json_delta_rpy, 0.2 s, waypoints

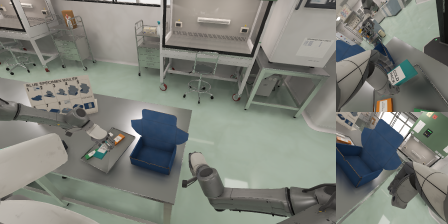R 526 -205 164, 24 9 -97, 90 35 26, 0, tips 23 48 87, 19 51 134, 7 47 81, -11 44 72. L 528 293 117, 7 -4 -100, 8 100 -3, 51, tips 13 -15 134, 25 -82 136, 7 -83 135, -11 -82 131. Base. Camera 83 -193 894, 72 19 -66, 28 -96 3

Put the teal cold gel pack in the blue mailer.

{"right": {"position": {"x": -0.2, "y": -0.1, "z": 0.1}, "thumb": {"thumb_x": -0.2, "thumb_y": 0.3, "thumb_z": 0.8}, "index": {"index_x": -0.2, "index_y": 0.8, "index_z": 0.9}, "middle": {"middle_x": 0.2, "middle_y": 0.5, "middle_z": -0.6}, "ring": {"ring_x": -0.1, "ring_y": -0.2, "ring_z": 0.4}}, "left": {"position": {"x": 2.8, "y": -12.6, "z": 0.6}, "grip": 0.35, "thumb": {"thumb_x": 0.9, "thumb_y": -18.1, "thumb_z": -2.5}, "index": {"index_x": -0.8, "index_y": 10.0, "index_z": -1.4}, "middle": {"middle_x": -0.2, "middle_y": 5.7, "middle_z": -1.3}, "ring": {"ring_x": 0.0, "ring_y": 2.5, "ring_z": 0.0}}}
